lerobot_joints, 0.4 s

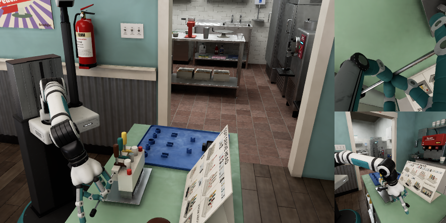R joints 21 56 41 20 72 -62, 809 -206 118, 30 23 -93, 75 54 38, 3, tips 0 -8 132, 89 -29 145, 5 8 133, -7 8 134, -90 -29 145. Torso joints 553. Camera 1489 -605 756, -64 66 -39, 72 70 1
{"j1.pos": 21.5, "j2.pos": 56.1, "j3.pos": 41.1, "j4.pos": 19.9, "j5.pos": 71.8, "j6.pos": -62.0, "grip.pos": 2, "thumb_x.pos": 0.0, "thumb_y.pos": -8.4, "thumb_z.pos": 131.7, "index_x.pos": 88.8, "index_y.pos": -28.7, "index_z.pos": 145.2, "middle_x.pos": 5.2, "middle_y.pos": 7.6, "middle_z.pos": 133.3, "ring_x.pos": -7.3, "ring_y.pos": 7.9, "ring_z.pos": 133.5, "little_x.pos": -89.7, "little_y.pos": -28.8, "little_z.pos": 145.0, "t1.pos": 553.0}

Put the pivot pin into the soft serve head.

{"j1.pos": 21.0, "j2.pos": 53.5, "j3.pos": 45.7, "j4.pos": 20.0, "j5.pos": 69.8, "j6.pos": -62.3, "grip.pos": 0, "thumb_x.pos": 0.0, "thumb_y.pos": -1.8, "thumb_z.pos": 126.2, "index_x.pos": 89.5, "index_y.pos": -28.5, "index_z.pos": 145.4, "middle_x.pos": 1.2, "middle_y.pos": -0.4, "middle_z.pos": 127.3, "ring_x.pos": -1.6, "ring_y.pos": 1.5, "ring_z.pos": 127.4, "little_x.pos": -89.3, "little_y.pos": -28.6, "little_z.pos": 145.2, "t1.pos": 553.0}
